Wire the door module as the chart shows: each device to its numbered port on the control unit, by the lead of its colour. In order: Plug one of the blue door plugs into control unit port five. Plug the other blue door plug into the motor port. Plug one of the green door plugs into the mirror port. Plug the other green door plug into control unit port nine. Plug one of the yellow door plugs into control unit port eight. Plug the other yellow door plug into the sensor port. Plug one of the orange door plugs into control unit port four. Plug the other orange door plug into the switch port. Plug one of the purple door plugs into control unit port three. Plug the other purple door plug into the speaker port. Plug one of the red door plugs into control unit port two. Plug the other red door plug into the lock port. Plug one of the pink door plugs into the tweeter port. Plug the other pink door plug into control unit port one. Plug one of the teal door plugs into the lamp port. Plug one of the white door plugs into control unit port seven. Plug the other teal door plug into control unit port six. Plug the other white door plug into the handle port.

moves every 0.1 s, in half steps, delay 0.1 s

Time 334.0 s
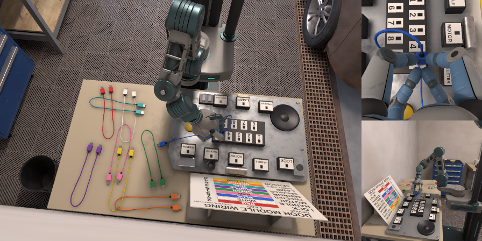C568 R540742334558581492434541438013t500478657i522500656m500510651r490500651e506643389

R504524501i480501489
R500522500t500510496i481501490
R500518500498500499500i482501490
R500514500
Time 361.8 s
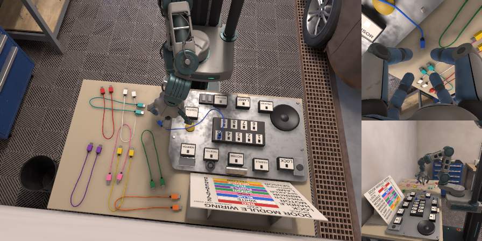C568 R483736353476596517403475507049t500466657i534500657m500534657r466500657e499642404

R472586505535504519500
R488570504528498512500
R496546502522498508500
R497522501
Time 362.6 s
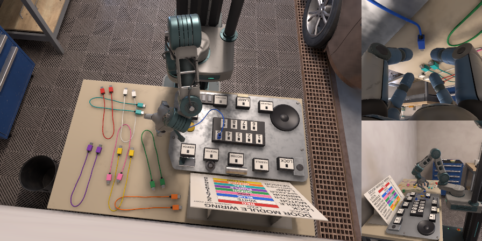C568 R478751354468586539407464502049t500466657i534500657m500534657r466500657e504646379

R500512500505498503500t500505500i495500500m500495500r505500500
R500522500510494507500
R501530498513492509500t500505500i495500500m500495500r505500500
R502532501512494508500t500502499i497500499m500497499r503500499
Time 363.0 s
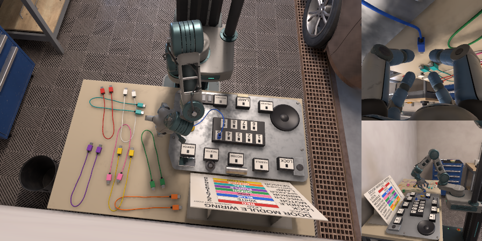C568 R478755354463583543408461496040t500471657i530500657m500530657r471500657e506649373

R502528501507496505500t500507497i489500496m500489496r511500496
R501524498t500502500i496500499m500496499r504500499
R500516500500500500500t500506498i490500496m500490496r509500496
R500512500t500500502i500500502m500500502r499500502e493508495
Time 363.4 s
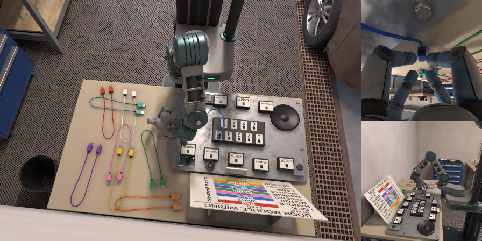C568 R478760354461580545409459494028t500475656i522500655m500522655r478500655e508652368

R501508498t500508501i493500502m500494502r506500502
Rt500504502i500500503m500500503r501500503
R504502498t500503497i494500496m500494496r506500496
R504504498t500509492i483500488m500484489r515500489
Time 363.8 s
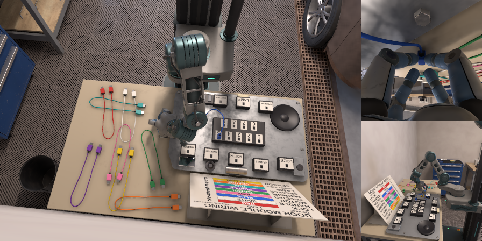C568 R479761354461580545409459494021t500479657i520500657m500518656r482500656e508653367

Rt500514490i476500484m500478485r521500485
Ri480500487m500484489r515500490
Rt500515493i480500489m500487493r513500493
Rm500488493
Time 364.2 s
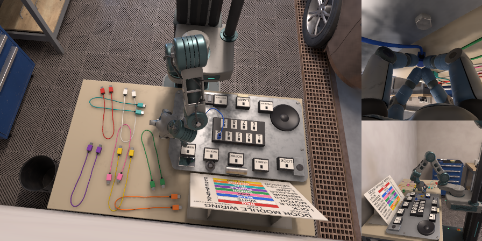C568 R479761354461580545409459494011t500479654i516500654m500509650r490500650e508653367

hold
hold
R499486502496500499500
R499470502489500498500
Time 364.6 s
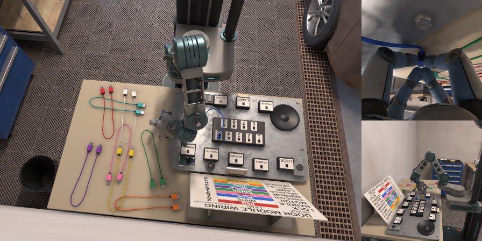C568 R479761354461581544409459494011t500479655i516500654m500509650r490500650e508653367

R502442501473502496500
R507422500459504496500
R516416499452512496500
R523422494450522495500
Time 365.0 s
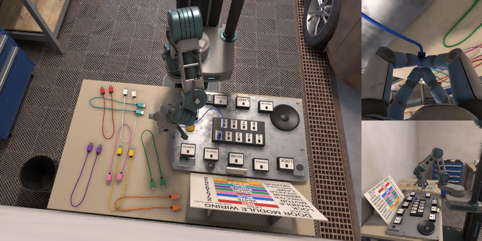C568 R480748353464590525408461505011t500479655i516500654m500509650r490500650e504645385

R534428487450538495500
R543432484453550494500
R556438478455554495500
R571446471453550497500e499512548
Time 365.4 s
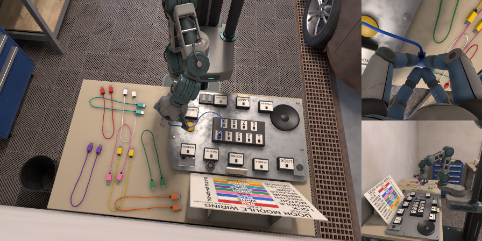C568 R488733350470595501414473544011t500479655i516500654m500509650r490500650e501642411

R583458468454538500500
R590468465457528499500i480499488
R597478462459518496500
R603486460462512495500i480499488
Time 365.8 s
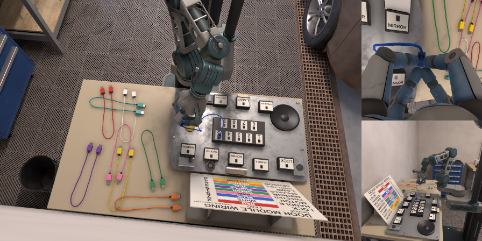C568 R506725342469592477429494570011t500479655i516500654m500509650r490500650e501645418

R607494457462506491500i480499488
R615500453463504487500i480499488
R618508453465504481500i480498488e540490470
R619514451467502477500i480498488e547488467
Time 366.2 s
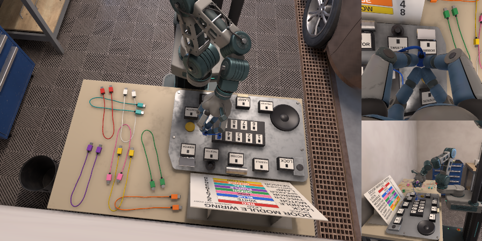C568 R529723332474585454433518572011t500479655i516500654m500509650r490500650e508645414

R619526451470498472500e555488465
R615536453478496472500e568490469
R592550462490492479500e576492470
R567560471501488488500e572496470
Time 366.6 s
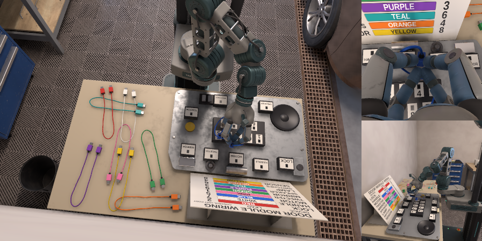C568 R556731320490579439439543566011t500479655i516500654m500509650r490500650e525642405

R536552483505490496500
R515538493506492499500
hold
R498506499
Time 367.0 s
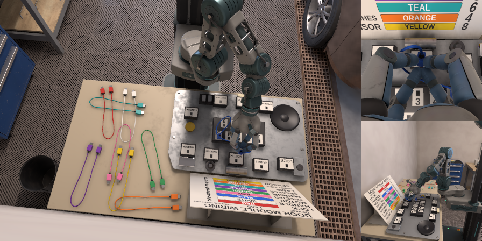C568 R561739318494581441436542564011t500479655i516500654m500509650r490500650e532642400

hold
hold
hold
R499500502
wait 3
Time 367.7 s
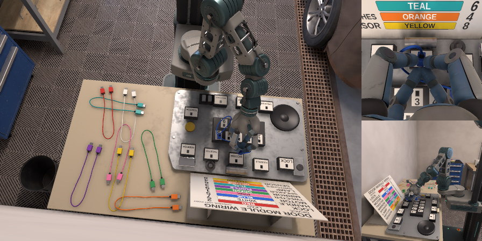C568 R561739318494581441436542564011t500479655i516500654m500509650r490500650e532642400

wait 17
R497502486501496503500m500489493r511500493
R495504472501492503500t500513494i482500490m500491495r509500495
R493512468501488503500t500512495i484500491m500492496r508500496
R493520471501488503500t500511495i485500492m500493496r507500496
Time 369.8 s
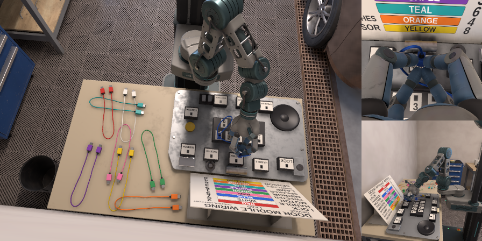C568 R560740314495581441433541562011t500479655i516500654m500509651r490500651e532642398

R495526482501488503500t500511495m500493496r507500496
R498528492501490503500t500511496i486500493m500494497r506500497
R500526500499494502500
R499522502
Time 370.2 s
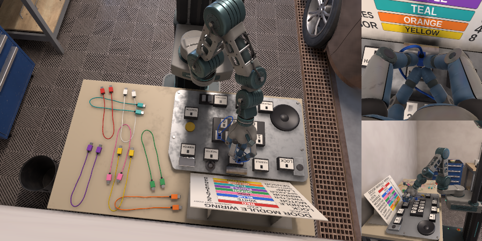C568 R559745311498581442427539556012t500479656i517500654m500510651r490500651e534643392

R499518502
R500514500i486500493
R500510500
R500510500
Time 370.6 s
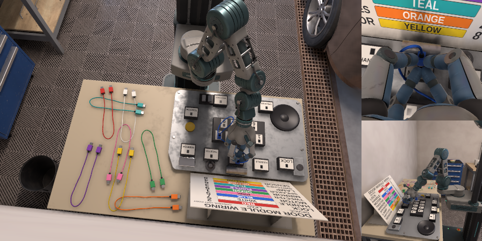C568 R559749311498581441427539556012t500479656i517500655m500510652r489500651e536643390

R499508502
R499506502502500501500
R500504500511500502500
R501500503520502502500
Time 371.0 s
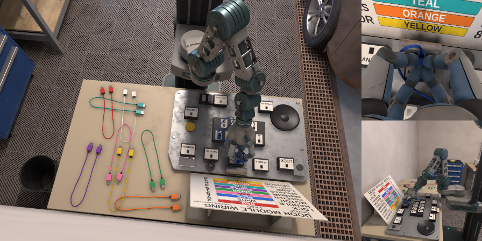C568 R560750311498582443427537557012t500479656i517500655m500510652r489500651e537643389

R501500503528502502500
R499498504529502503500
R499498504532502503500
R501498506535502502500
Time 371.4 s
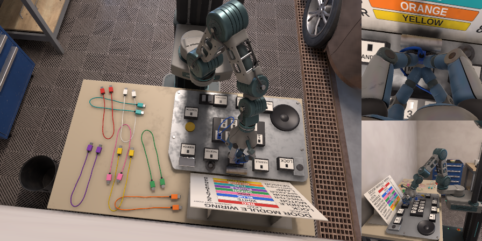C568 R560749312496590458427526563012t500479656i517500655m500510652r489500651e536644387

R501498506537504503500
R499498504538504505500
R499498502539502503500
R498498499540502501500
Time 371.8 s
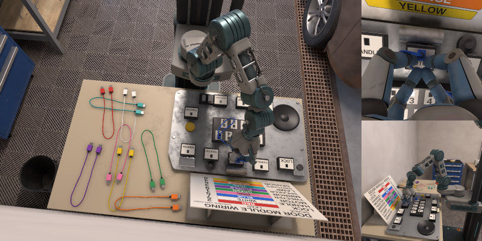C568 R560748313493598482428508569012t500479656i517500655m500510652r489500651e537646381

R498498496540504501500
R499498494538502502500
Rm500492497r507500497
R500500500500500500500t500495505i506500505m500506506r493500506
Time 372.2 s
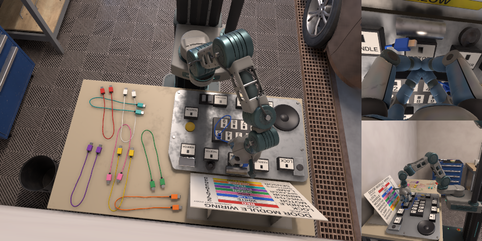C568 R560748313492599508430489570004t500487653i511500652m500510652r489500651e540652369

R498500503i505500505r494500506
R499500502t500498504
Rt500502499i498500499m500497498r503500499
Rt500501500i500500501m500501500r500500501
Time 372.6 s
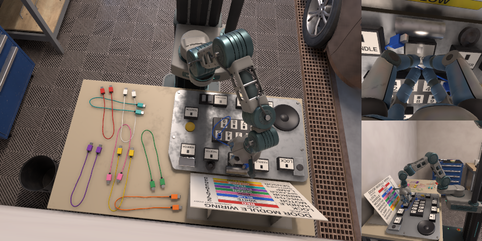C568 R560748313492600506430490570013t500483658i516500657m500515657r484500657e540652369

hold
hold
R500488500498500499500t500490500i511500500m500512501r489500500
R500474500494496498500t500487500i513500500m500513501r487500500
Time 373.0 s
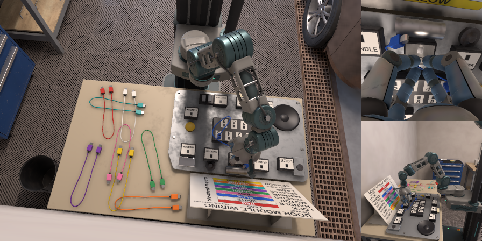C568 R560748313492600506430490570014t500483658i516500658m500516657r484500658e540652369

R499468497492474497500m500511500
R501470491491450499500i506500500
R502480487492434502500
R504488488493428503500
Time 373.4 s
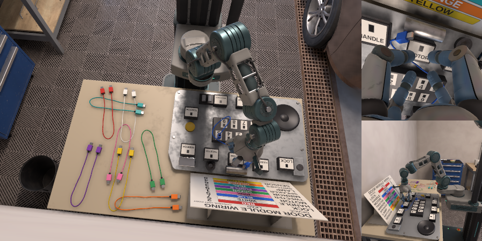C568 R560742311493600498411495546039t500471658i528500657m500529657r471500658e537649373

R505492486495428507500
R504496483497428508500
R504498483498428511500
R504498483498428511500
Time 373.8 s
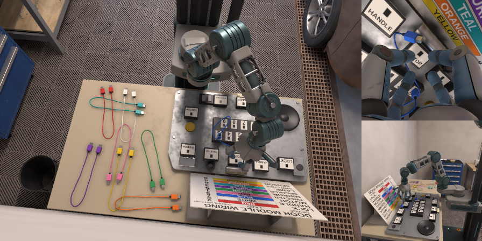C568 R561741308491599492400491501039t500471658i529500657m500529657r471500658e537649374

R504498483499426512500
R503500485500426514500
R503502485500428514500
R504502483501430516500
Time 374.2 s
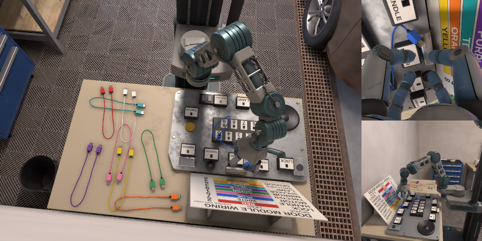C568 R562740305488598485419481445039t500471658i529500657m500529657r471500658e539650373

R504502483502430518500
R506504485502428518500
R505506486504430519500
R503510485504436519500
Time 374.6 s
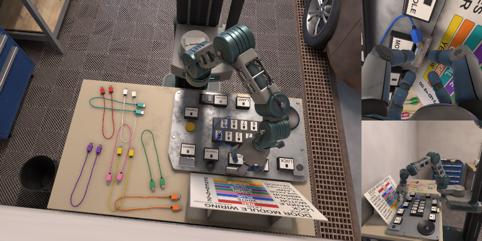C568 R562741301484597480459475412039t500471658i529500657m500529657r471500658e541651372

R504514488505450518500
R503516492504468512500
R501510496503484507500
R498504499
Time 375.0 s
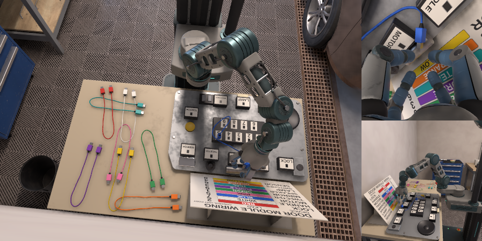C568 R563744299481596478486475404039t500471658i529500657m500529657r471500658e544653370

hold
hold
R502512501
R501524503499502497500
R501528503
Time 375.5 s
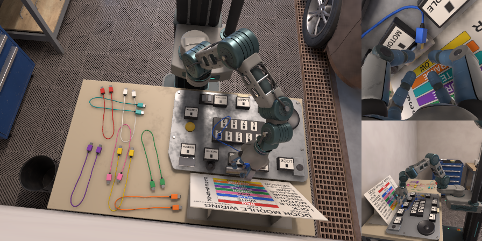C568 R563745299481596478487475404039t500471658i529500657m500529657r471500658e544654370

R499524502
R500518500
R500512500
R500508500
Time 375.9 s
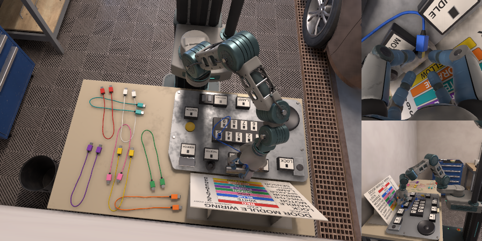C568 R563750299481596478486475404039t500471658i529500657m500529657r471500658e544655368

R499506502t500506500i494500500m500495500r507500500
R501506503t500512500i489500500m500489500r513500499
R504508505t500512500i489500501m500489500r512500500
R505508506t500506500i497500501m500495500r506500500
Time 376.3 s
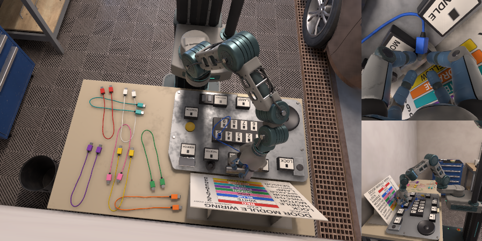C568 R563751299482596477485475404029t500477658i523500657m500525657r477500658e544655368

R505506506t500501500i500500501m500495500r503500500
Rt500504498i498500499m500496498r504500498
Rt500507496i494500497m500492496r509500495
Rt500509495i491500495m500490494r511500493
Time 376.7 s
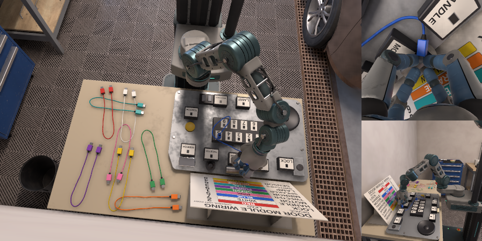C568 R564752300482596477485475404016t500482658i516500656m500517657r484500657e545655369

Ri491500495
Rt500508497i490500496m500494497r507500497
Ri490500496
hold
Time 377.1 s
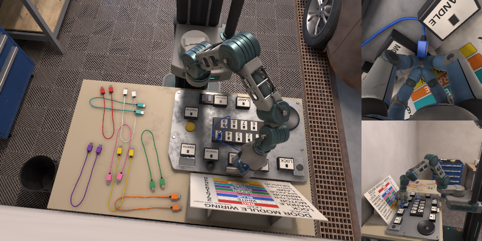C568 R564752300482596477485475404008t500484656i515500655m500511654r491500653e545655368

hold
R499498502
R499494502t500507496i491500495r505500497
R499490502498500499500
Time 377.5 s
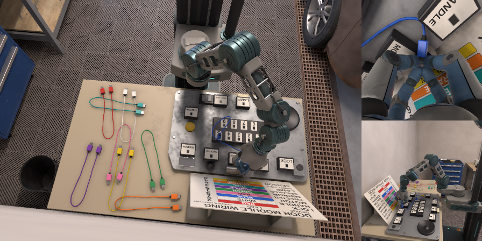C568 R564751300482596478486475404008t500484657i515500656m500512654r491500654e545655369

R501476503497498498500t500505498i494500497m500498499r502500499
R501456506493494495500t500503499i497500499m500501501r499500501
R509450516499478497500t500502499i498500499m500502501r498500501
R517458531508454503500
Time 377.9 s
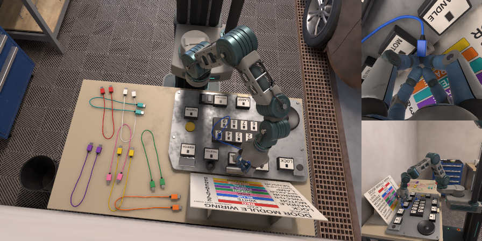C568 R565744302485596474492473404010t500484657i516500656m500513655r489500655e541651373

R523470540514436507500i496500498
R522482542516430509500t500504498i494500497m500498499r502500499
R522488539518428510500t500505498i492500496m500496498r504500498
R520494538518428510500t500506497i491500495m500494497r505500497
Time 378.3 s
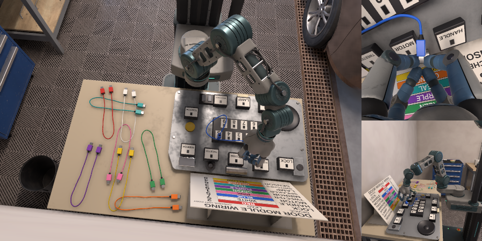C568 R569739310491597478534482408010t500484657i516500656m500513655r489500655e539648378

R523496538518428510500t500507497i490500495m500494497r506500497
R522498539518428510500i489500494m500493496r506500496
R523498538516428509500t500507497i489500495
R523500538517428507500m500494497
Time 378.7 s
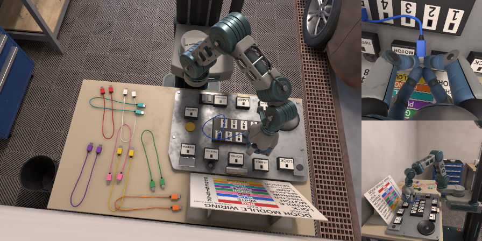C568 R574739318493599486577496436008t500485657i515500656m500511654r491500654e538648379

R523502538517428507500
R521502536517428504500
R523504538517428504500
R521506536517428504500
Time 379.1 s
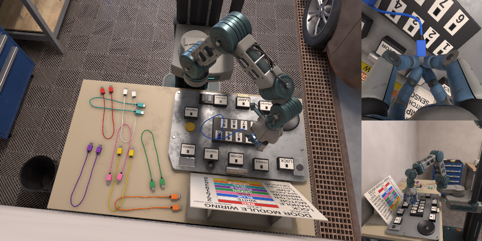C568 R579739326495600494599504484008t500485657i515500656m500511654r491500654e538648380

R521510536519428504500
R519512535519428504500
R519520532520430502500
R521532534522434503500
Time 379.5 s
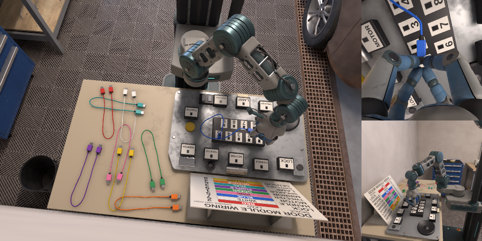C568 R583741334492600504593506537008t500485657i515500656m500511654r491500654e541649379

R517538529521450505500
R510534517514472505500
R504528505508490503500
R502524501
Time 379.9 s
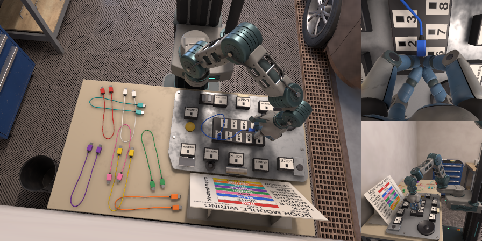C568 R586748339486598513577502564008t500485657i515500656m500511654r491500654e547653375

R500520500500500500500
R499516502
R498510499
R498506499
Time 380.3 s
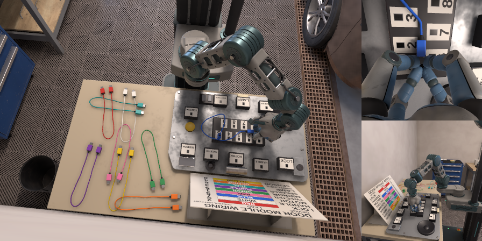C568 R586753339486598514576502565008t500485657i515500656m500511654r491500654e549655373

R500504500
Rt500505497i491500495m500496498r503500498
Rt500506497i490500494m500495497r505500497
Ri489500494m500494497
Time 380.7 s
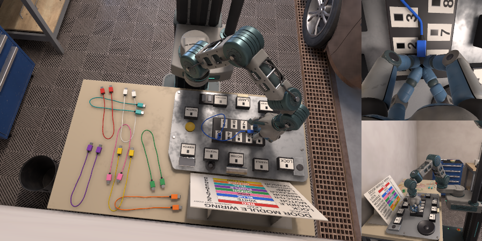C568 R586753339486598514576502564008t500484656i515500656m500511654r490500654e549655373

hold
Rt500505498i492500496m500496498r504500498
Rt500502499i497500498m500499499r501500499
Rt500499500i501500500m500501500r499500500
Rt500497500i503500500m500503500r497500500
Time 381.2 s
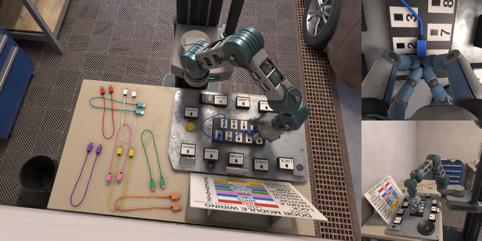C568 R586753339486598514576502564009t500484656i516500656m500512654r490500654e549655373

Rt500495500i504500500m500505500r495500500
Rt500487501i512500500m500512502r486500502
Rt500485502i514500501m500512503r486500503
Rt500486502i508500501m500510503r485500504
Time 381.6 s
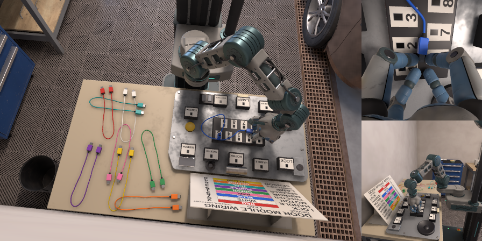C568 R586753339486598514576502565026t500476656i524500656m500520655r483500654e549655373

Rt500491501m500507502r486500504
Rm500506501r485500504
Rt500499500m500504501r489500504
Rt500506498i495500498m500496498r498500501
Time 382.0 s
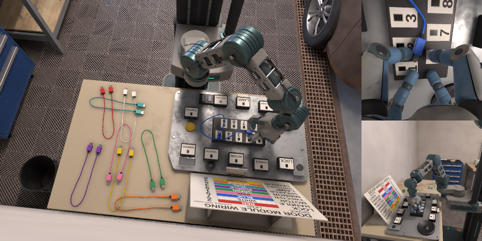C568 R586753339486598514576502565044t500464658i530500657m500528657r478500654e549655373

Rt500510497i490500496m500490496r504500499
Rt500511497i487500495m500487495r507500498
Rt500507498i491500497
Rm500496499r502500500
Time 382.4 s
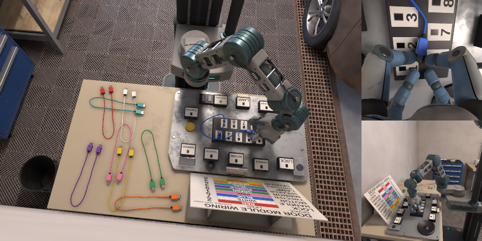C568 R586753339486598514576502564022t500476655i518500653m500517653r483500652e549655373

Rt500495503i511500505m500513505r487500505
Ri512500505
R500494500t500494502i511500504m500512504r484500505
R500486500497500498500m500507502r484500505
